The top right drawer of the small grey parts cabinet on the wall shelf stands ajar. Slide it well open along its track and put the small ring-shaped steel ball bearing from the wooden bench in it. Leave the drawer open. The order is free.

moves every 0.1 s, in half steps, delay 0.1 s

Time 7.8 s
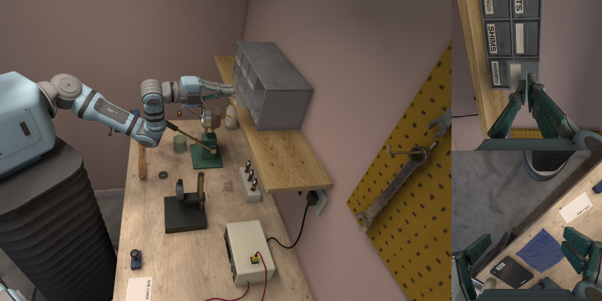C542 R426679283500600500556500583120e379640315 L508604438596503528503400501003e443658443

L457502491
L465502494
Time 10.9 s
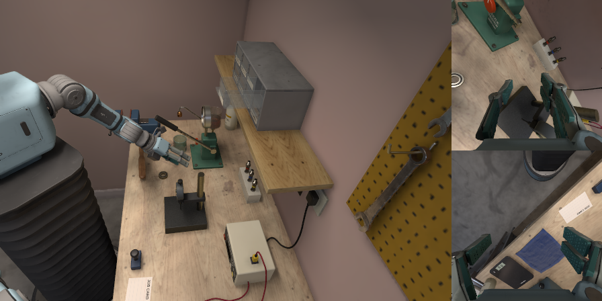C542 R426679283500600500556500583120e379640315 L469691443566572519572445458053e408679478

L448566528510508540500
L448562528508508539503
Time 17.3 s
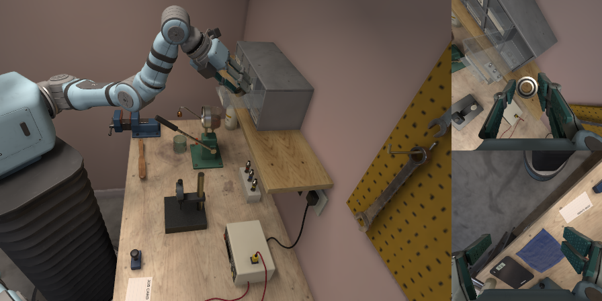C542 R426679283500600500556500583120e379640315 L514587421568569524572444458041e444600415

L498490600483500522500
L498504581487500518500
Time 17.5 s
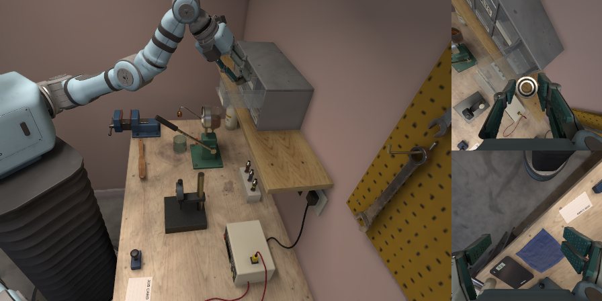C542 R426679283500600500556500583120e379640315 L515584431562576520576448461041e442589424

L496510555493500512500
L497506526497500505500
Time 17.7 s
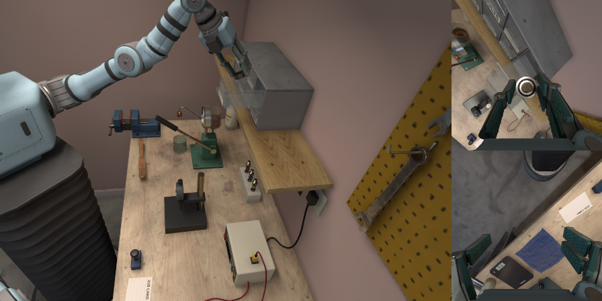C542 R426679284500600500556500583120e379640315 L514585439557581516580452463041e441583432

L499502506499500502500
hold
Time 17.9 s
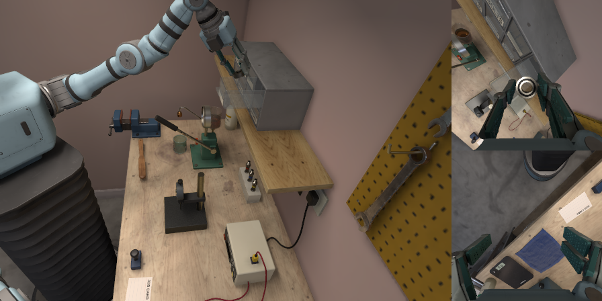C542 R426679283500600500556500583120e379640315 L514586441556582515580452464041e441583434

R498500499
L498498499
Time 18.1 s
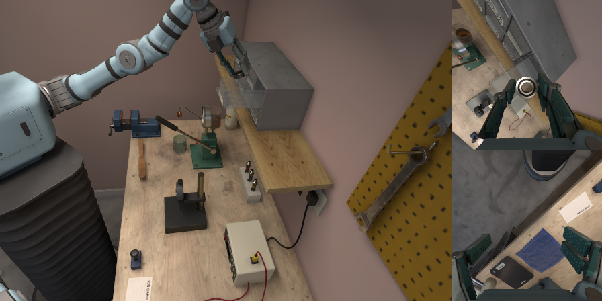C542 R426679283500600500556500583120e379640315 L514586441555582516580453464041e441582434

hold
hold
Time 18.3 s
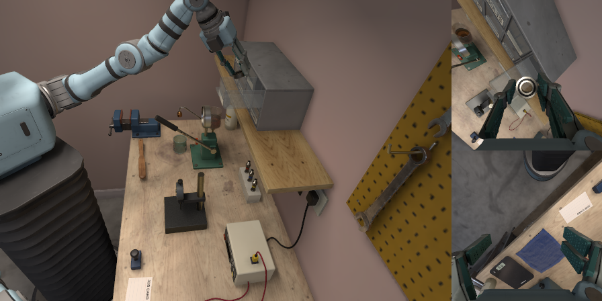C542 R426679283500600500556500583120e379640315 L514586441555582516580453464041e441582434

hold
hold
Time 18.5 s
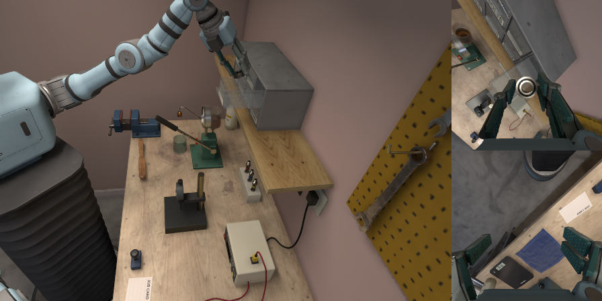C542 R426679283500600500556500583120e379640315 L514586441555582516580453464041e441582434

L504514500501500503500
L511528501500500504500
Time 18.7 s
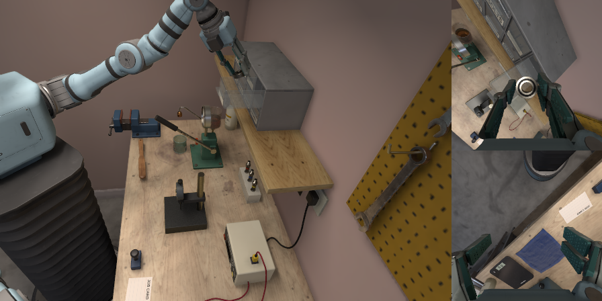C542 R426679283500600500556500583120e379640315 L514586441555582516580453464041e441582434

L514540503500500504500
L518548505497500505500
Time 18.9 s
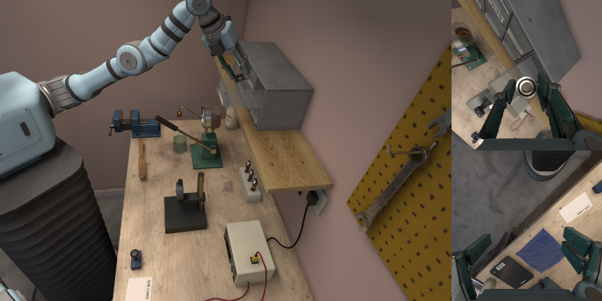C542 R426679283500600500556500583120e379640315 L516590441554583516581454464041e442583434

L519552506499500506500
L519550504499500506500
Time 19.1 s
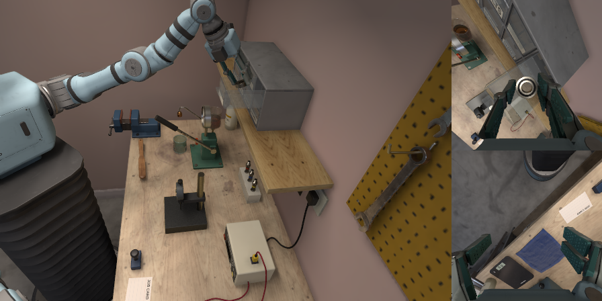C542 R426679283500600500556500583120e379640315 L518595441552584515582456464041e444587435

L514538503500500504500
L508528502498500503500
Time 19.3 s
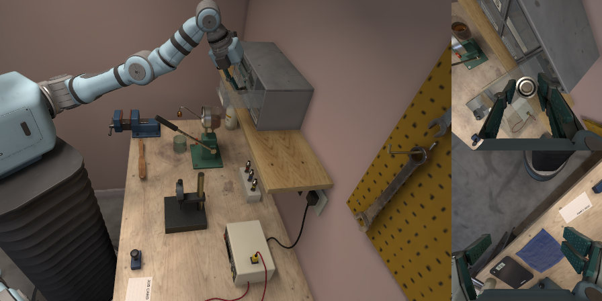C542 R426679283500600500556500583120e379640315 L520601442550585515583458464041e445590435

L504520500
L504516500499500502500
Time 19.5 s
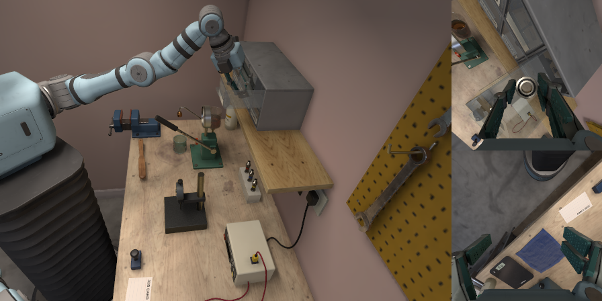C542 R426679283500600500556500583120e379640315 L521603442549586514584458464041e446592436

hold
L502502501
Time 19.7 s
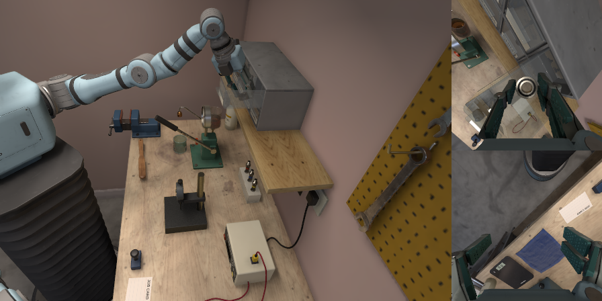C542 R426679283500600500556500583120e379640315 L521605442548586514584459464041e447593436

hold
hold
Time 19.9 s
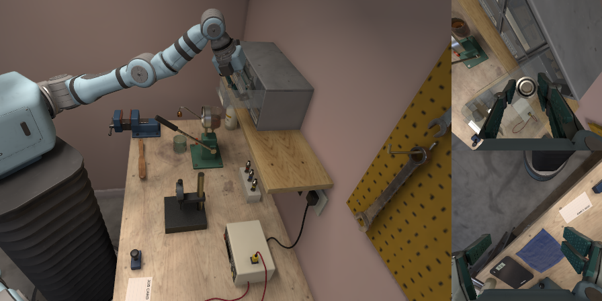C542 R426679283500600500556500583120e379640315 L522605442548586514584459464041e446593436

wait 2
L498500499500500500510
L498500499500500500507
